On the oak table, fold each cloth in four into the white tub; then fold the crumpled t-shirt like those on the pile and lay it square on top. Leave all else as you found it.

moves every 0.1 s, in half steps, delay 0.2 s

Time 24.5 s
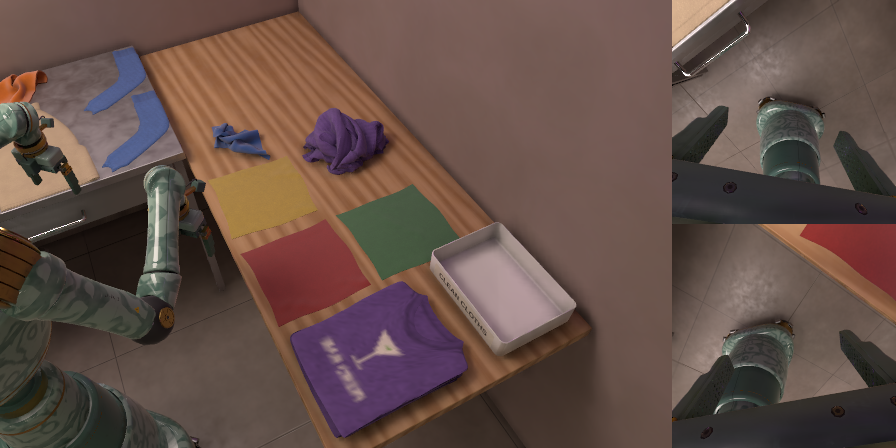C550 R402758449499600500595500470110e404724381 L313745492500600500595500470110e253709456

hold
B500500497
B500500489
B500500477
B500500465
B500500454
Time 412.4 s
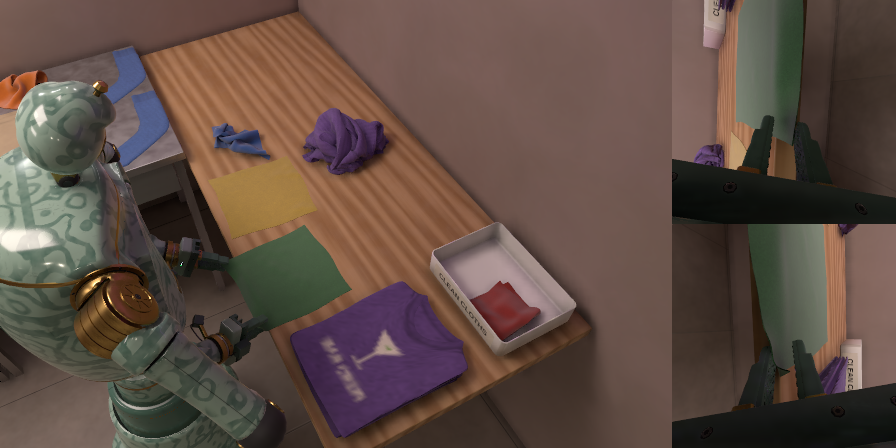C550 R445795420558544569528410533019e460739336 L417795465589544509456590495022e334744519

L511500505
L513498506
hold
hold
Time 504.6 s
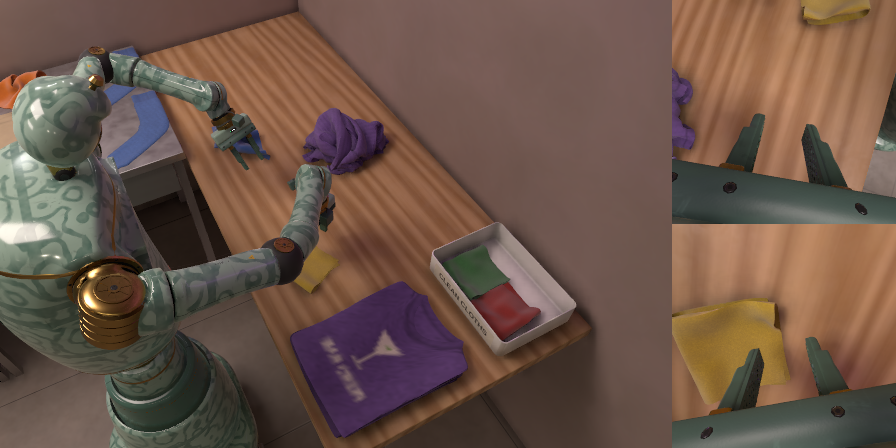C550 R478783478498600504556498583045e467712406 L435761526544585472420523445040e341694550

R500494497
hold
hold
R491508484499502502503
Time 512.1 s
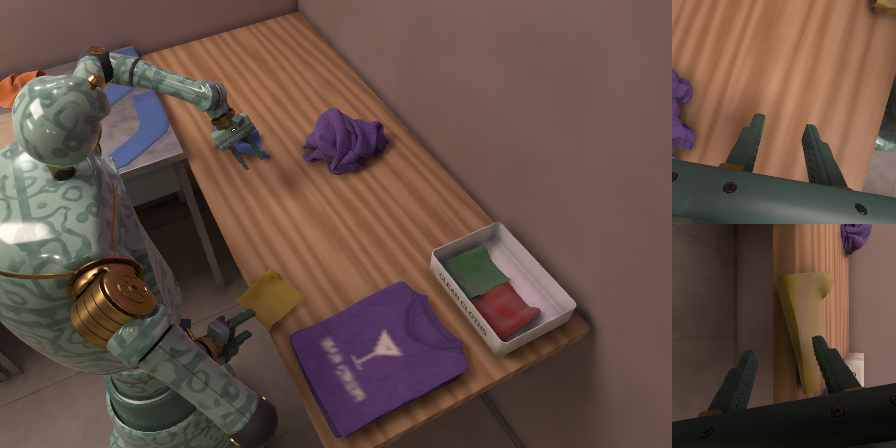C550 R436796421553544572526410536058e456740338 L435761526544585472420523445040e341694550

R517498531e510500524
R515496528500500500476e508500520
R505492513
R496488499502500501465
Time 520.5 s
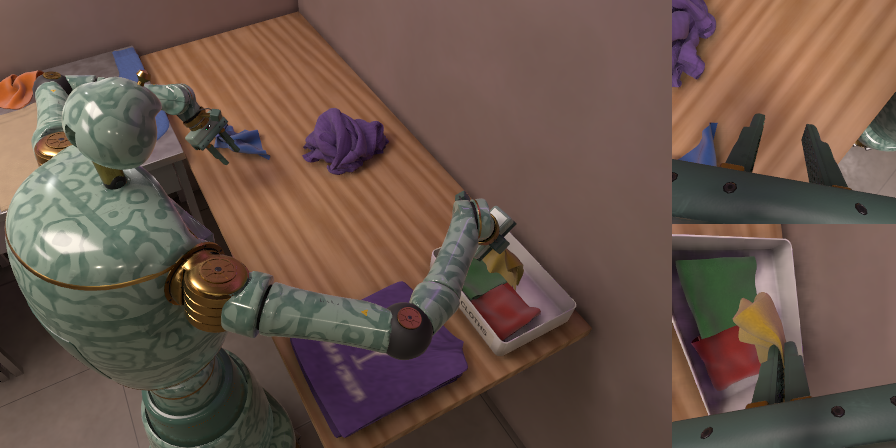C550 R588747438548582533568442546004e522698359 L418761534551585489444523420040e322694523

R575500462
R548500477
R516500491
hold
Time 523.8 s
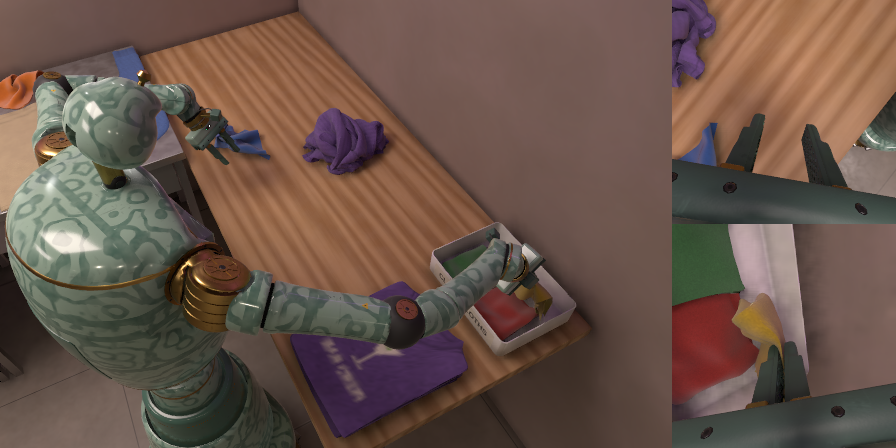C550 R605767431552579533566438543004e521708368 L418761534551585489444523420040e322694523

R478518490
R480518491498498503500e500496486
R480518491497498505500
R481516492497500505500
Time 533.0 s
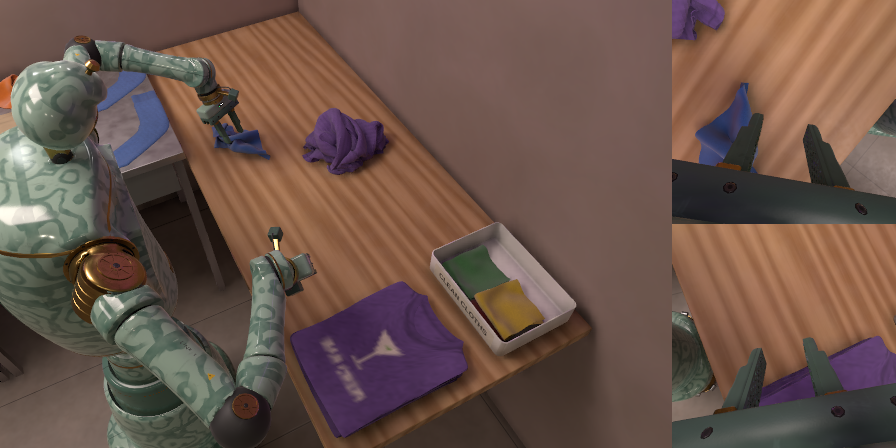C550 R470756428514582556591467525040e458703326 L416764559530595487439509421043e330692560

L458508563505472521500
L459508562503472519500
L463514557502470514500
L467520550500466510500
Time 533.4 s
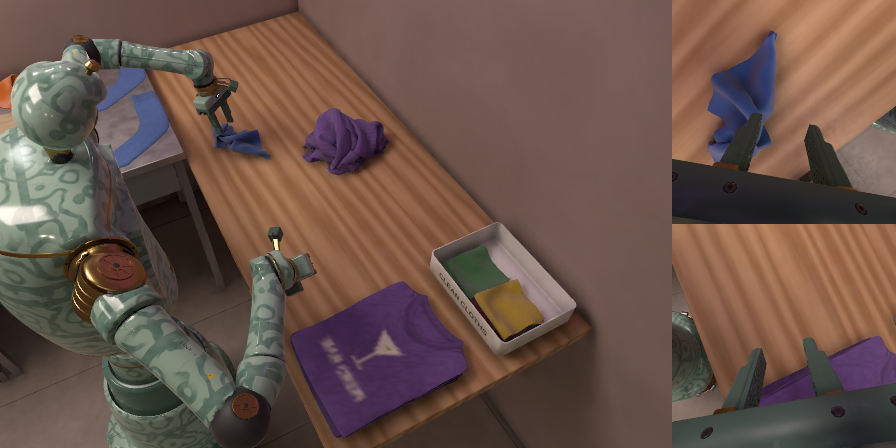C550 R470756428514582556591467525040e458703326 L406766574516599495458503409046e329692560

L469524547501466508500
L472526547501466508500
L472526547500466507500e515500503
L472524547500464507500
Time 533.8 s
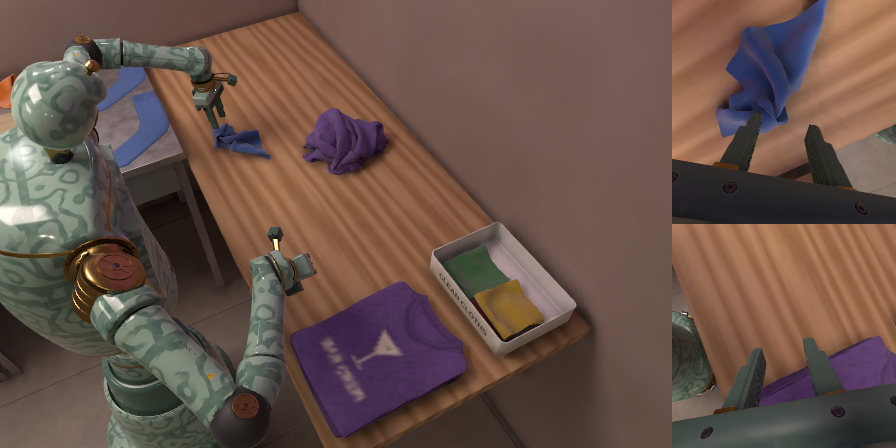C550 R470756428514582556591467525040e458703326 L399770585510600499480501402046e330692560

L472524547500464507500
L471526545500466507500
L471524545500466507500
L473522542500468507500
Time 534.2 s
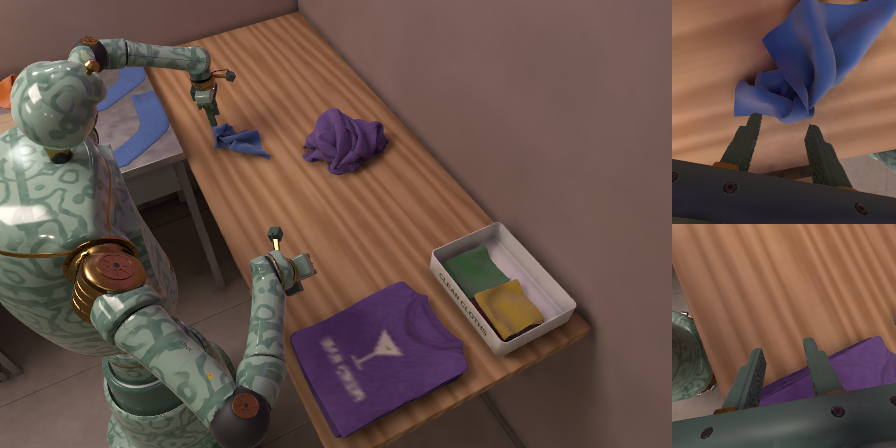C550 R470756428514582556591467525040e458703326 L394775594505600500503499400046e333693560

L483514527501480506500
hold
hold
hold
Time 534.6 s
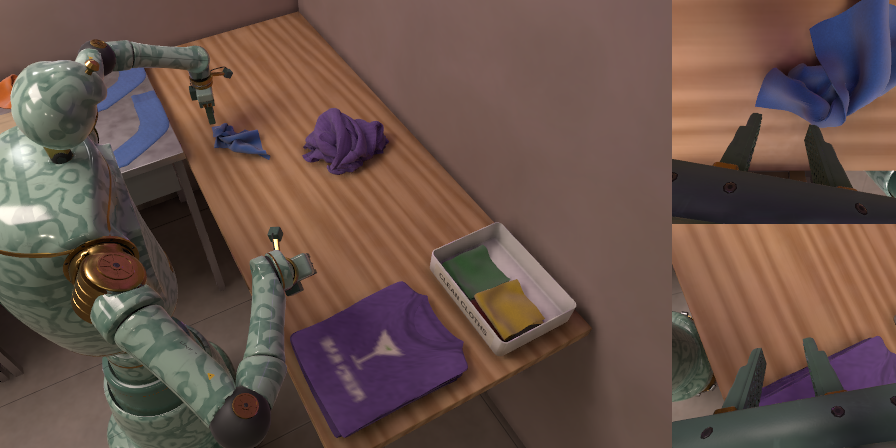C550 R470756428514582556591467526040e458703326 L389780602500600500525500403046e337695560

L503520502500494500497
L505542503500488500496
L507554505500486500500
L507550505501488498500
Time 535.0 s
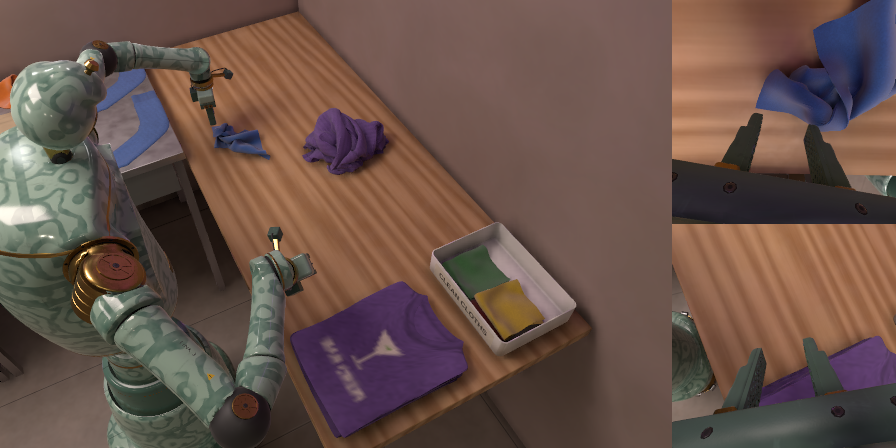C550 R470756428514582556591467525040e458703326 L389781602500600500526500404044e338696560

L503534502501492498500
L500518500
L500512500
L500512500
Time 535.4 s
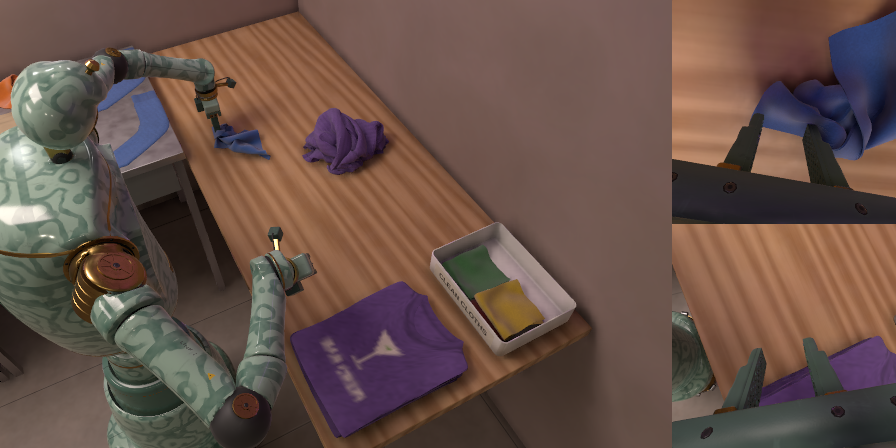C550 R470756428514582556591467526040e458703326 L390792603500600500535500406042e344701560

L500512500
L500512500
L500510500
L500510500
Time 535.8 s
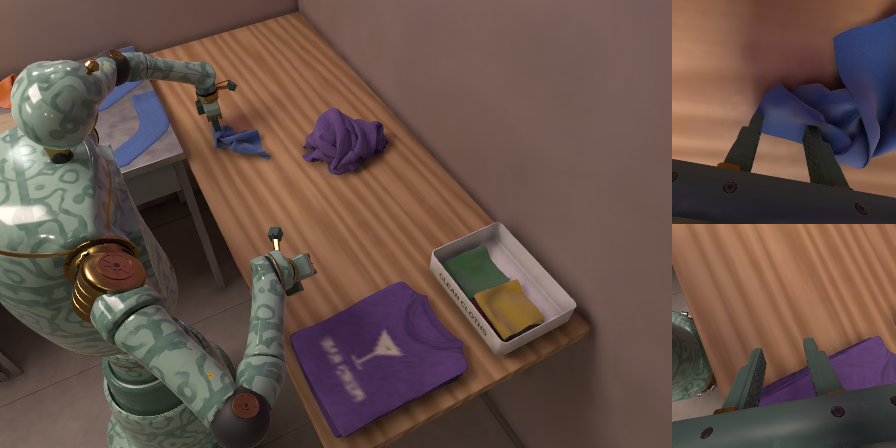C550 R470756428514582556591467525040e458703326 L390794603500600500535500406042e345703560

hold
L498502499
hold
hold
L498504499500500500493
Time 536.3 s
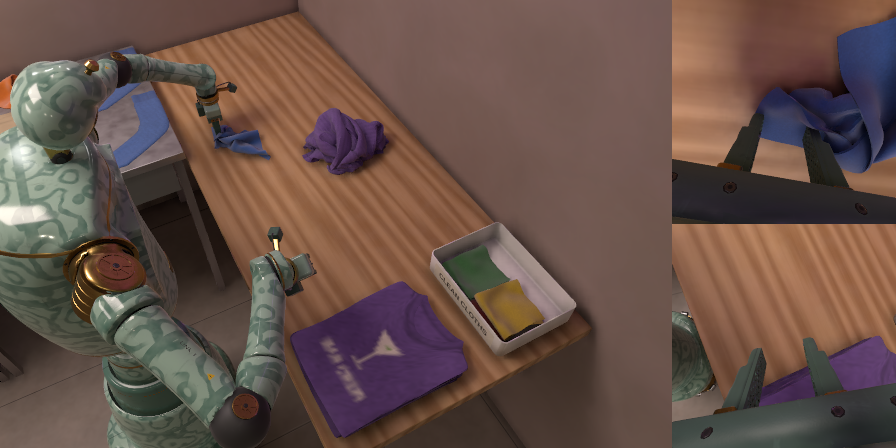C550 R470756428514582556591467525040e458703326 L390796603501600500535500406042e346704559

hold
hold
hold
L499502502500500503494
hold
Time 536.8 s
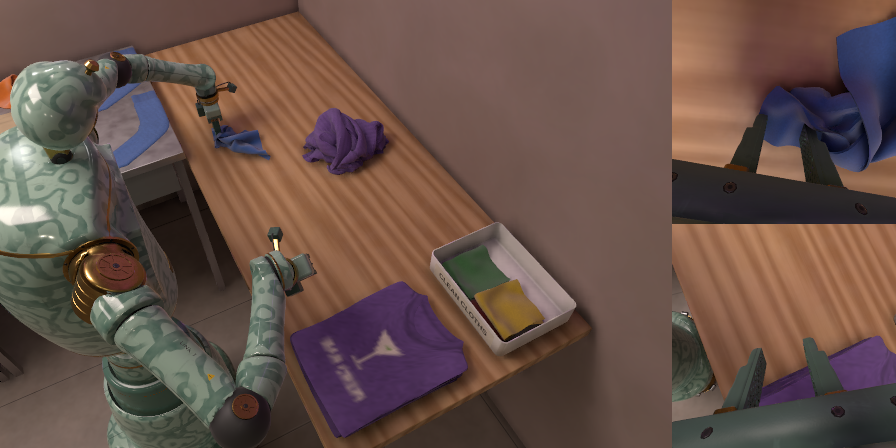C550 R470756428514582556591467525040e458703326 L390796603501600500535499406035e346704559

hold
L497502500500500500495
hold
hold
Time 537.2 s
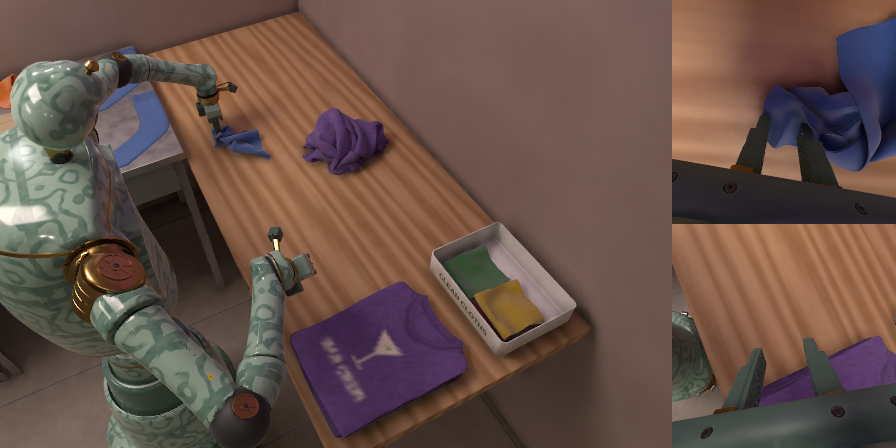C550 R470756428514582556591467525040e458703326 L390796603500600500535500406029e346704559

L497502500502500501494
hold
hold
hold
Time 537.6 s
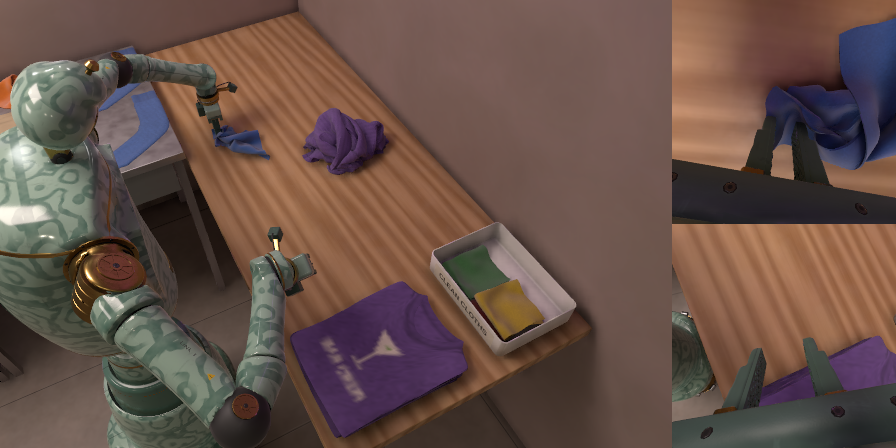C550 R470756428514582556591467525040e458703326 L390796603500600500535499406018e346704559

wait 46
L497504500500500500492
hold
hold
hold
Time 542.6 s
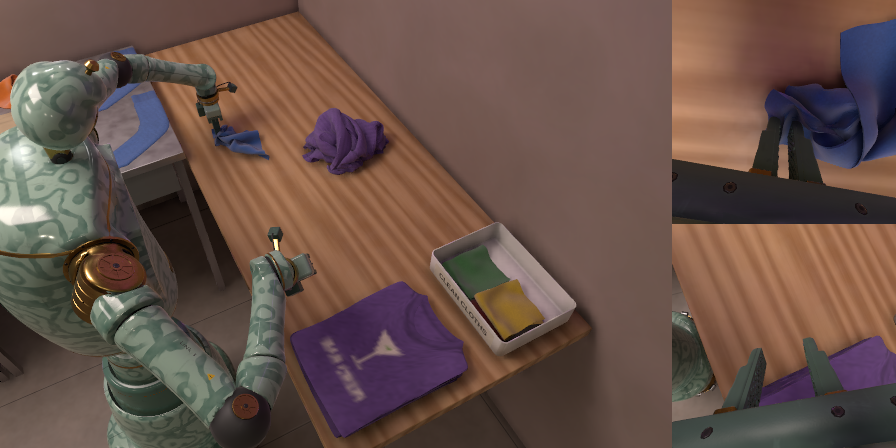C550 R470756428514582556591467525040e458703326 L390796603501600500535499406010e346704559

L497502500502500501497
hold
hold
L499502502500500500495
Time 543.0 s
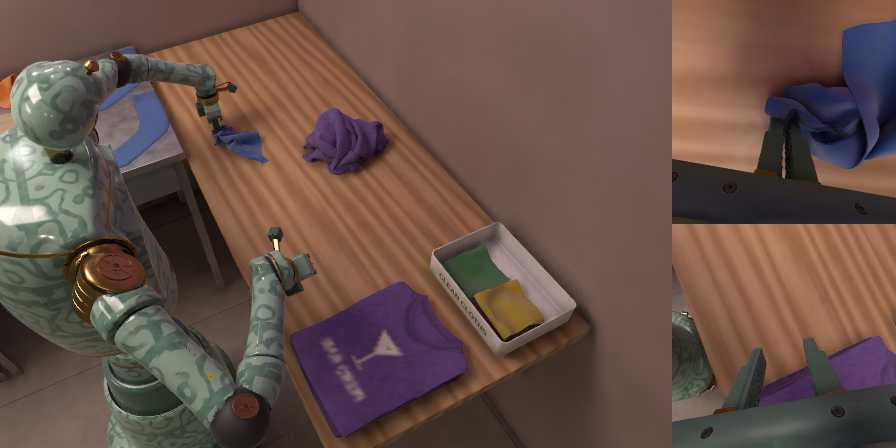C550 R470756428514582556591467525040e458703326 L390796603500600500535500406005e346704559

hold
hold
L498502499
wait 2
L500488497500504500500
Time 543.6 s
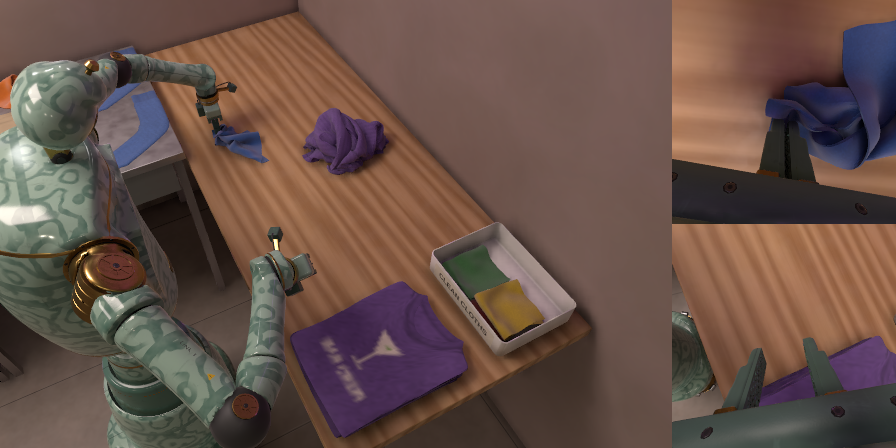C550 R470756428514582556591467525040e458703326 L390796603501600500535500406002e346704559

L500474497500506500500
L501464498501506498500
L501462496501506498500
L501462496501506498500
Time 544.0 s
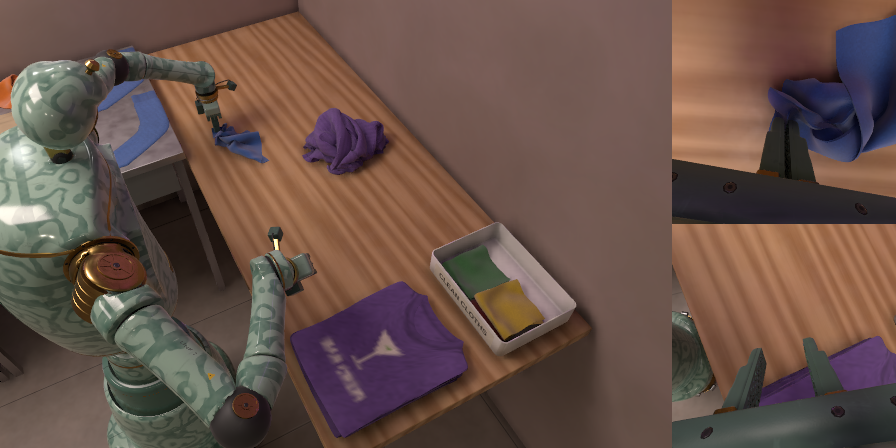C550 R470756428514582556591467526040e458703326 L390793603501600500533500405002e344702560

L502462497501506498500
L502462497501506498500
L503462495501508498500e484478501
R502498504 L511452488501512496500
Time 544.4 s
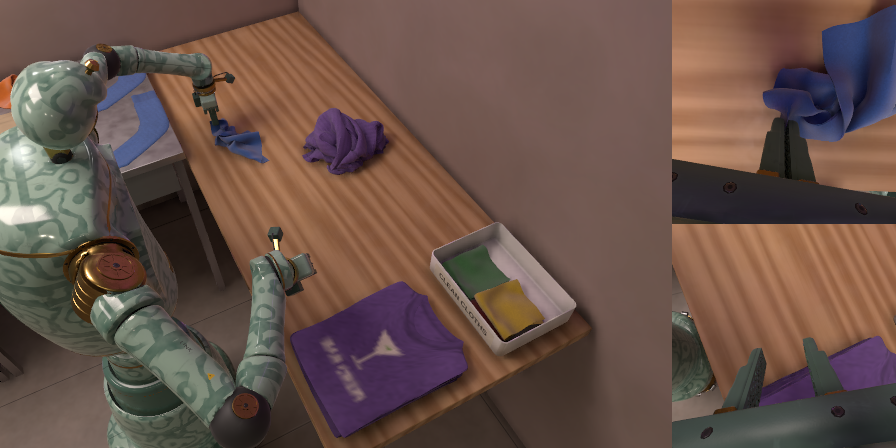C550 R470756428514582556591467526040e458703326 L391785602502600502528501404002e339698560

R504496508500498503500 L519442479501518491500
R505496511502498504500 L523436474501520488500
R505496511502498504500 L524436473500522490500
R503496510502498504500 L524436473500522490500
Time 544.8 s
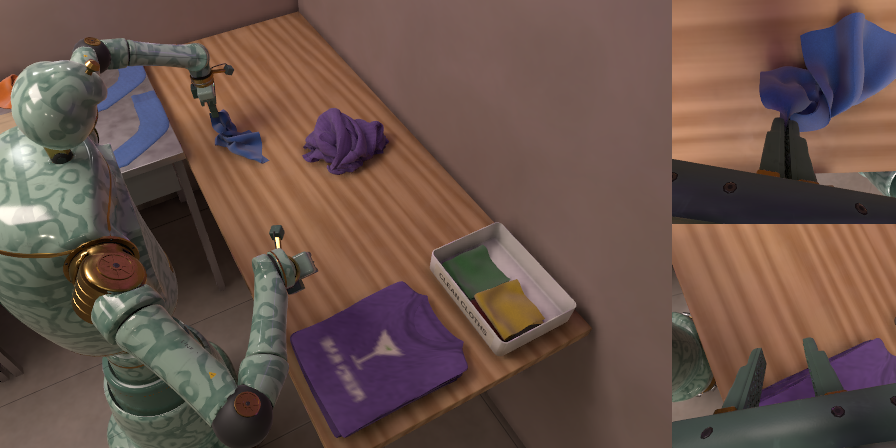C550 R471756429513582556591468526040e459703327 L394774599507600503519501402002e335694560

R505496511 L526436474500522490500
R505496511500498503500 L524436476501522488500
R505496511500498503500 L523436474502522490500
R503496510502498504500 L524436473501522491500
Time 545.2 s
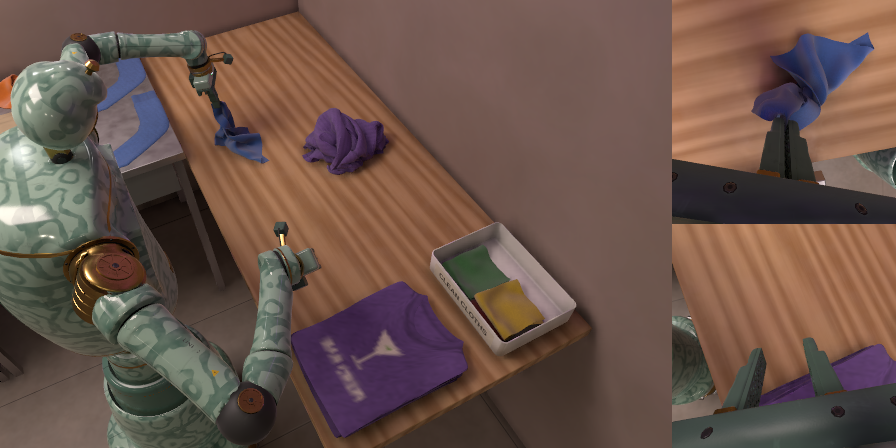C550 R472755432510582557592470527040e460703328 L399761594515599501503501400002e329690560

R503496510502498504500 L524434473500522490500
R505496511 L524436473500522490500
R505496511502498501500 L526436474500522490500
R505496511502498504500 L524436473501522491500
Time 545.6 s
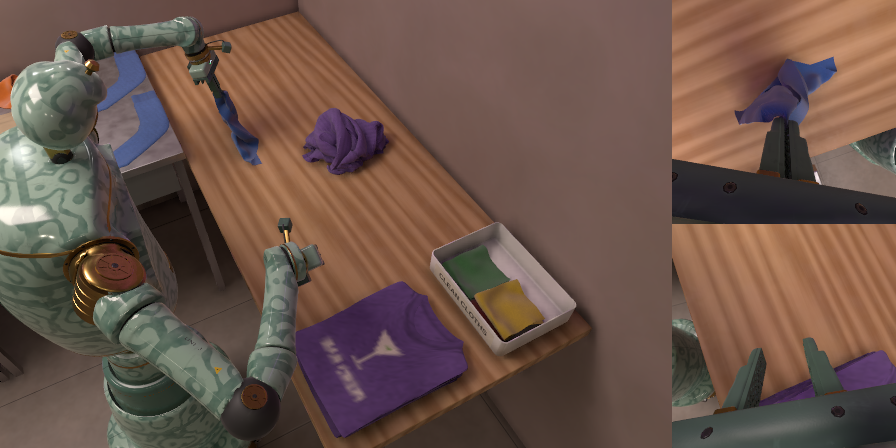C550 R473754434507581558592472528040e461704330 L404747588523597499488502401002e326688559

R505496511502498504500 L525436471502522490500
R504496512502498504500 L534444458501520488500
R504496515 L545452446501520488500
R504498515500498503500 L550456440502520490500
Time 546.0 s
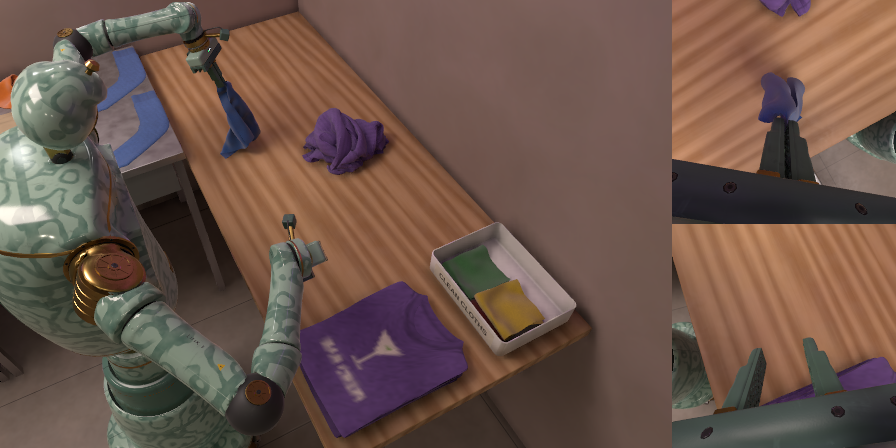C550 R474754436504581559592474529040e463704332 L410734582529596497472505404002e326686559

R505498513502498504500 L552456436502522490500e523486506
R504496515502498504500 L550456435502522490500e524484504
R504496515502498504500 L550454435502522490500
R506498516502498504500 L548456438502520490500
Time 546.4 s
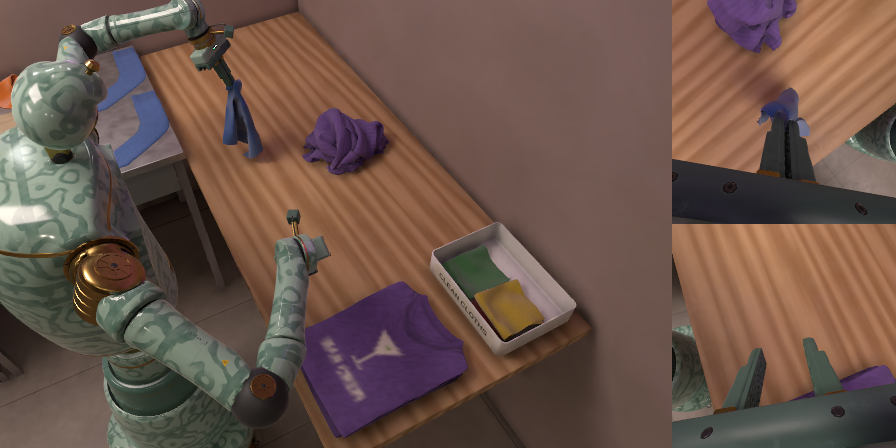C550 R475753440501580560592476530040e464705335 L420724570536593493459509409002e329684560

R506498516502498504500 L548456438502520490500
R504496515 L548456436502522490500
R504496515502498504500 L549456434502522490500
R504496515502498504500 L549456437502520487500
